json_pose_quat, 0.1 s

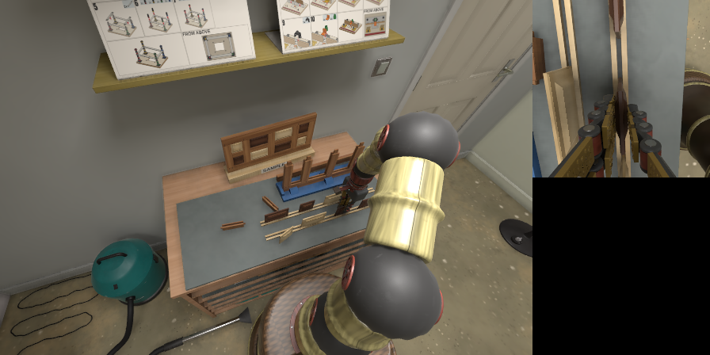R 393 -344 77, 0 0 -100, -100 4 0, 13. Camera 46 160 945, 57 -22 -79, -36 -93 0
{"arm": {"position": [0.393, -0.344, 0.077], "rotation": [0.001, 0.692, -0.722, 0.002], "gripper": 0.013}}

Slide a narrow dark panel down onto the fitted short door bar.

{"arm": {"position": [0.399, -0.350, 0.095], "gripper": 0.007}}
